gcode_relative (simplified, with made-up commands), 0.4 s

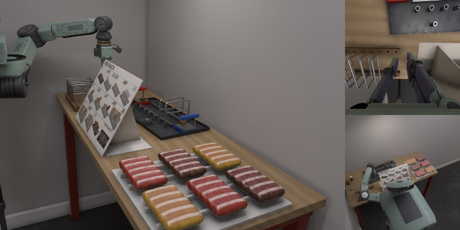R 632 141 158, 1 0 -100, 7 -100 0, 20. Base. Camera 275 -1334 505, 42 84 -34, 90 -43 5

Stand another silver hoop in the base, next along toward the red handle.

G91 G1 X-57.2 Y67.0 Z-18.4 A0.1 B0.0 C-0.5 S20.0
